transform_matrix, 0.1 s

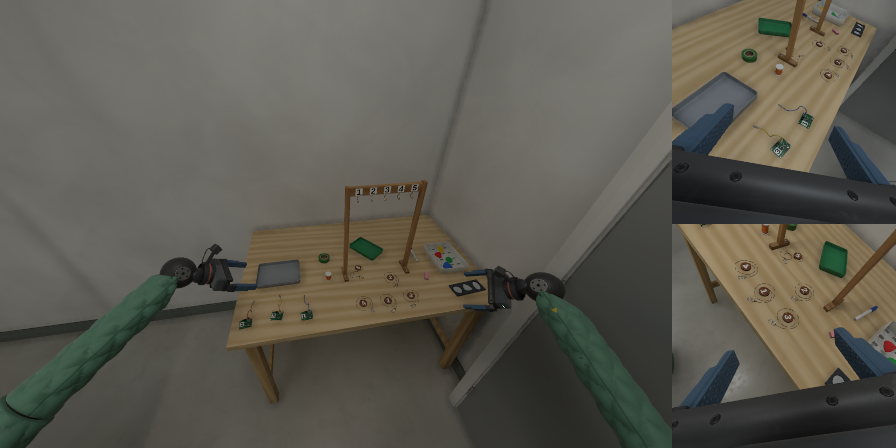R 656 -489 976, 51 56 -65, 86 -33 39, 110. L 705 295 1023, 45 -69 -57, -84 -54 -2, 110. Camera 147 -3 1627, 82 -2 -57, -3 -100 0
right matrix: -0.004 0.863 0.506 0.656 0.758 -0.328 0.565 -0.489 0.653 0.385 -0.652 0.976; gripper: 0.110
left matrix: 0.293 -0.843 0.452 0.705 -0.490 -0.538 -0.686 0.295 0.821 -0.020 -0.571 1.023; gripper: 0.110

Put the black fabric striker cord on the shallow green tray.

right matrix: 0.021 0.864 0.503 0.660 0.757 -0.343 0.556 -0.484 0.653 0.369 -0.661 0.973; gripper: 0.107
left matrix: 0.294 -0.843 0.452 0.705 -0.490 -0.538 -0.686 0.295 0.821 -0.020 -0.571 1.023
